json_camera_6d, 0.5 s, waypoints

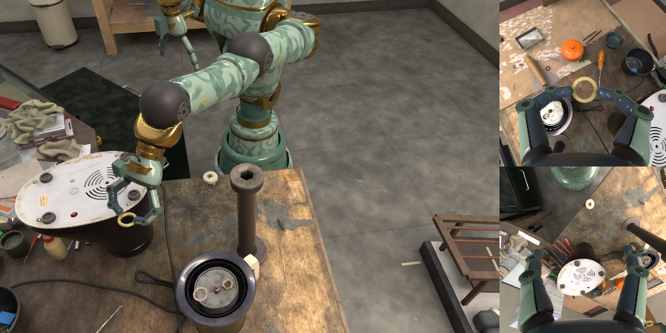R -146 -220 763, -1 69 73, 80 44 -41, 83, tips 0 -50 96, 0 49 97. L -173 78 526, -33 94 10, -88 -34 32, 22, tips 0 19 84, 0 -14 85. Camera 776, 1 -69 -72
{"right": {"position": [-0.146, -0.220, 0.763], "rotation": [0.595, -0.580, 0.556, 0.804, 0.435, -0.405], "gripper": 0.083, "thumb": [0.000, -0.050, 0.096], "index": [0.000, 0.049, 0.097]}, "left": {"position": [-0.173, 0.078, 0.526], "rotation": [-0.332, -0.020, -0.943, -0.885, -0.341, 0.318], "gripper": 0.022, "thumb": [0.000, 0.019, 0.084], "index": [0.000, -0.014, 0.085]}}

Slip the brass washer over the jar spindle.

{"right": {"position": [-0.147, -0.221, 0.762], "rotation": [0.595, -0.580, 0.557, 0.804, 0.435, -0.406], "gripper": 0.083, "thumb": [0.000, -0.049, 0.096], "index": [0.000, 0.049, 0.097]}, "left": {"position": [-0.184, 0.076, 0.540], "rotation": [-0.516, -0.103, -0.850, -0.707, -0.509, 0.491], "gripper": 0.007, "thumb": [0.000, 0.016, 0.083], "index": [0.000, -0.010, 0.083]}}
